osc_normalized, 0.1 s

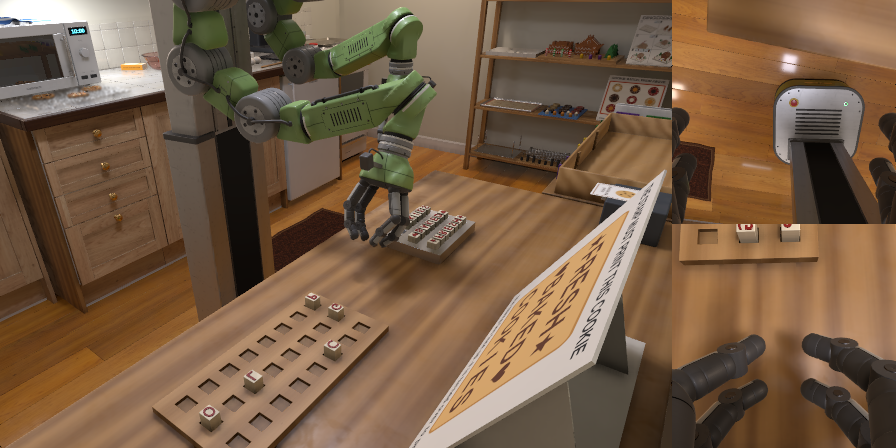R 474 -290 76, -8 -46 -89, -99 16 0, 25, tips 18 -20 147, 18 21 147, -18 20 146, -18 -21 147. L 343 181 127, 0 0 -100, 0 -100 0, 126, tips 18 74 147, 18 -74 147, -18 -74 147, -18 74 147. Base. Camera 773 -978 486, -42 78 -46, 89 46 -2

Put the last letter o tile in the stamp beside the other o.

[-0.012, -0.149, 0.000, 0.000, 0.000, 0.000, 0.61, 0.000, 0.000, 0.000, 0.000, 0.000, 0.000, 0.000, 0.000, 0.000, 0.000, 0.000, 0.000, 0.000, 0.000, 0.000, 0.000, 0.000, 0.000, -1.00, 0.000, 0.000, 0.000, 0.000, 0.000, 0.000, 0.000, 0.000, 0.000, 0.000, 0.000, 0.000, 0.000, 0.000, 0.000]
